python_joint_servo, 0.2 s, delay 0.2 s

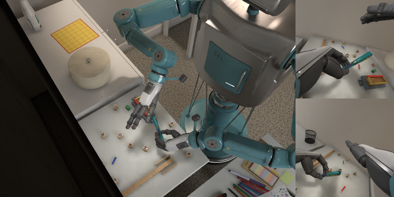R joints 84 35 -77 123 37 -81 86, 515 -52 179, 13 25 -96, 99 4 15, 30, tips 56 104 74, 27 143 97, 4 153 102. L joints 62 40 -79 107 36 -29 107, 503 -6 80, -10 -86 -50, -98 0 19, 8, tips 11 -40 122, 24 -61 126, 7 -64 126. Torso joints 253. Base. Camera 833 294 1020, -36 -41 -84, -73 68 -2
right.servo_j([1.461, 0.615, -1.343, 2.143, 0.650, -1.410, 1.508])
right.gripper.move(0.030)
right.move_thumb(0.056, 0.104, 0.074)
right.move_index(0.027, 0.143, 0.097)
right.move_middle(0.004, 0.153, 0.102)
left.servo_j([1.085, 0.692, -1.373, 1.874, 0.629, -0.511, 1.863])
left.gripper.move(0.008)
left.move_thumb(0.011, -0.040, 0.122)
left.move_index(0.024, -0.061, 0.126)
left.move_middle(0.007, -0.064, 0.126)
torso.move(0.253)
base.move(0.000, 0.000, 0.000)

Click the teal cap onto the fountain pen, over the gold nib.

right.servo_j([1.483, 0.612, -1.327, 2.145, 0.679, -1.426, 1.502])
right.move_thumb(0.056, 0.103, 0.074)
right.move_middle(0.004, 0.153, 0.101)
left.servo_j([1.369, 0.702, -1.539, 1.928, 0.732, -0.855, 1.703])
left.gripper.move(0.000)
left.move_thumb(0.015, -0.062, 0.112)
left.move_index(0.022, -0.050, 0.122)
left.move_middle(0.006, -0.049, 0.120)
torso.move(0.251)
